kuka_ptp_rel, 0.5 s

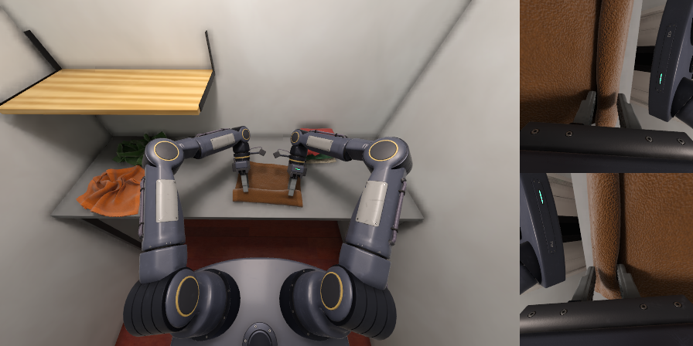R joints 15 62 33 73 -25 95 -55, 438 -130 838, -65 17 -74, 75 -4 -66, 32. L joints 6 70 36 63 -27 100 -53, 457 59 837, -67 -11 -74, -74 4 67, 32. Torso joints 461. Base. Head 0 52. Camera 49 0 1467, 61 0 -79, 0 -100 0

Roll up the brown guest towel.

R: PTP_REL {A1 1.57, A2 -10.94, A3 3.10, A4 12.37, A5 -4.85, A6 -13.81, A7 2.11}
R: GRIP(42.6)
L: PTP_REL {A1 1.52, A2 -11.19, A3 2.00, A4 13.97, A5 -4.92, A6 -14.83, A7 2.18}
L: GRIP(42.5)
